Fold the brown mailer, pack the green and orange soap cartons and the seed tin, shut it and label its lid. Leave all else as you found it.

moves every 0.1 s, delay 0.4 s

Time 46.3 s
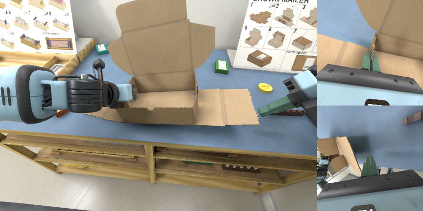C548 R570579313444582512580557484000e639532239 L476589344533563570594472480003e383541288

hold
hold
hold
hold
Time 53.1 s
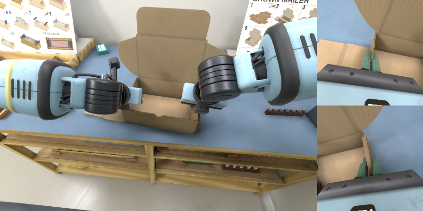C548 R531589329507587548598502481013e595511283 L478590344516567573598499479003e394536295

hold
hold
hold
R506505499498501499500
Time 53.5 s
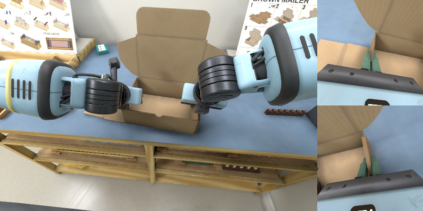C548 R531589329508587548598502482012e595511282 L478590344516567573598499479003e394536295

hold
R505503500
R505501500
R505501500498501499490
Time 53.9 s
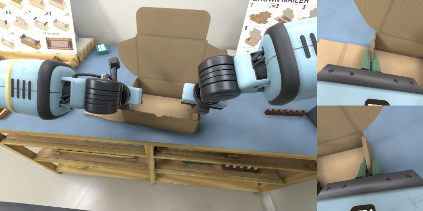C548 R531589329508587548598501482011e595511282 L478590344516567573598499479003e394536295

hold
hold
hold
hold
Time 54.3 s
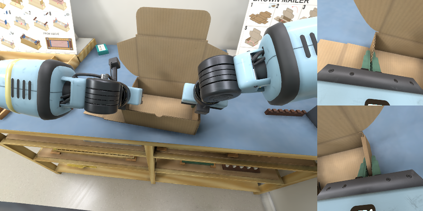C548 R531589329508588547598501481010e595511282 L478590344516567572598499479003e394536295

R503501501499500501507
R503505501
R503511500
R503517500499500501507
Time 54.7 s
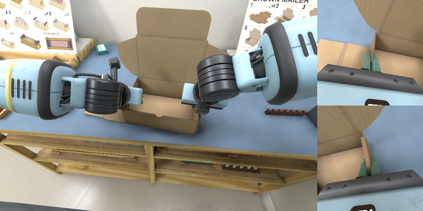C548 R531589328510588547598499481008e594510282 L478590344516567572598499479003e394536295

R503521500499500501507
R503519500
R503514500498501501507
R503514500
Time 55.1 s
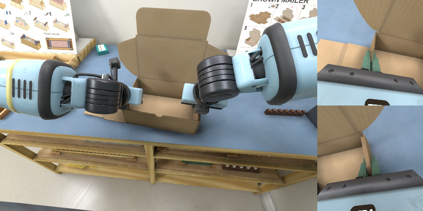C548 R531591329510587547598500481010e594512283 L478590344516567572598499479003e394536295

R503516501
R503517501
R503518501
R503517501500500500500
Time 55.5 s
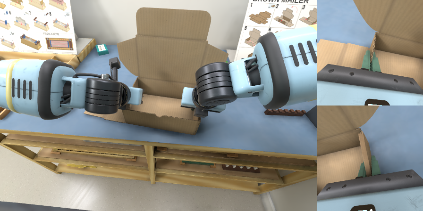C548 R531593329509588547598500481010e594513284 L478590344516567572598499479003e394536295

hold
hold
hold
R503516502
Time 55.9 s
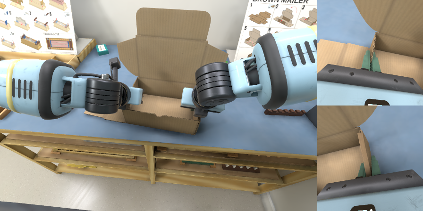C548 R531594329509588546598500481010e594514284 L478590344516567572598499479003e394536296

R503518502
R503519502
R503520502
R503520502
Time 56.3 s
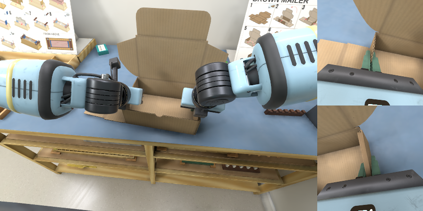C548 R531594329509589546598500481009e594514284 L478590344516567572598499479003e394536296

R503520502
R503521502
hold
hold
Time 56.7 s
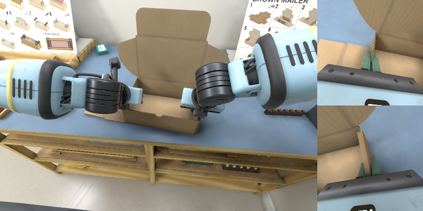C548 R531594329509589545598500481010e594514285 L478590344516567572598499479003e394536296

hold
hold
hold
hold
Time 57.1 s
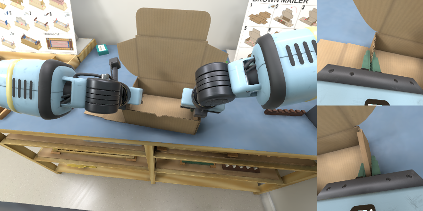C548 R531594329509589545598500481009e594514285 L478590344516567572598499479003e394536296

hold
hold
hold
hold
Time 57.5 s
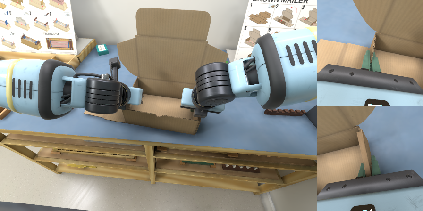C548 R531594329509589545598500481009e594514285 L478590344516567572598499479003e394536296

hold
hold
hold
hold
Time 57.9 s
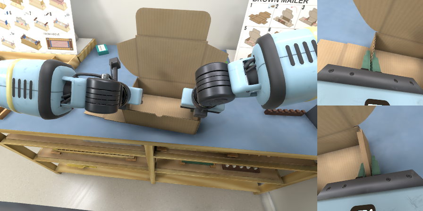C548 R531595329509589545598500481009e594514285 L478590344516567572598499479003e394536296

hold
hold
hold
hold
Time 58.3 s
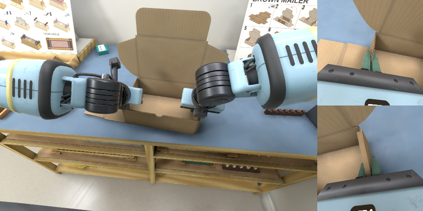C548 R531595329509589544598500481009e594514285 L478590344516567572598499479003e394536296

hold
hold
hold
hold
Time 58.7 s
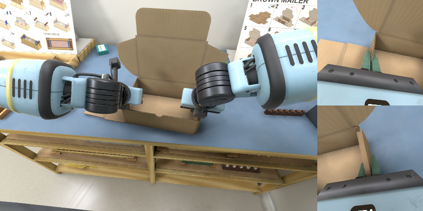C548 R531595329509589544598500481010e594514285 L478590344516567572598499479003e394536296

hold
hold
hold
hold
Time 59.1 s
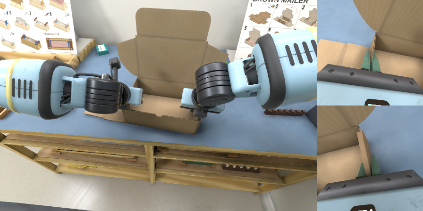C548 R531595329509589544598500481010e594514285 L478590344516567572598499479003e394536296

hold
hold
hold
hold
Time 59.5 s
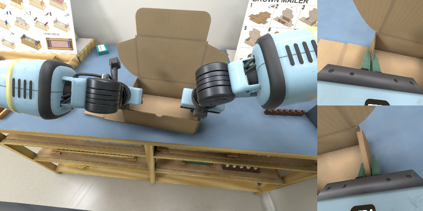C548 R531595329509589544598500481010e594514285 L478590344516567572598499478003e394536296

R504521502502500498500
R504522502502500497500
R505522502
R505523502
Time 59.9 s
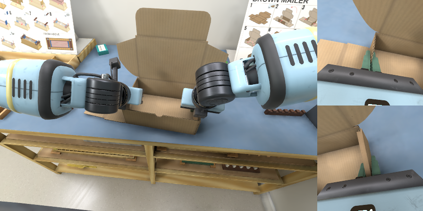C548 R531595329509589544598500481010e594514285 L478590344516567572598499478003e394536296

hold
hold
hold
hold
R504512502500500498505 L499503502502499500509
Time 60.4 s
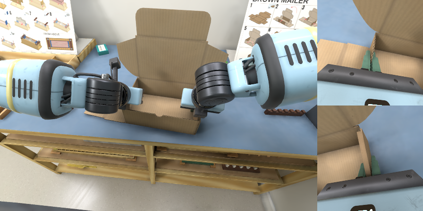C548 R531595329509589544598499481009e594515285 L478590344516567572598499479003e394536296

R503503501498500499500 L499499500500500500511
R503500502499500500500 L498490491
L496480481
L495466477
